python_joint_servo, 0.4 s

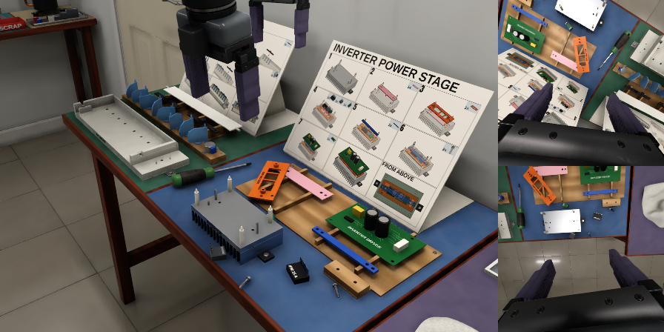R joints 56 14 -76 76 -78 -29 -113, 462 -11 339, 1 14 -99, 97 -25 -2, 94. L joints -9 -7 19 113 10 -100 56, 359 337 323, 6 -7 -100, -99 8 -6, 94. Torso joints 786. Base. Camera 825 -527 601, -46 73 -51, 85 53 -1
right.servo_j([0.975, 0.247, -1.328, 1.331, -1.357, -0.507, -1.969])
right.gripper.move(0.094)
left.servo_j([-0.163, -0.116, 0.325, 1.964, 0.174, -1.742, 0.978])
left.gripper.move(0.094)
torso.move(0.786)
base.move(0.000, 0.000, 0.000)

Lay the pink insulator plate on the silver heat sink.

right.servo_j([0.975, 0.246, -1.327, 1.332, -1.356, -0.507, -1.969])
left.servo_j([-0.163, -0.114, 0.324, 1.963, 0.174, -1.743, 0.980])
base.move(0.057, -0.071, 0.233)
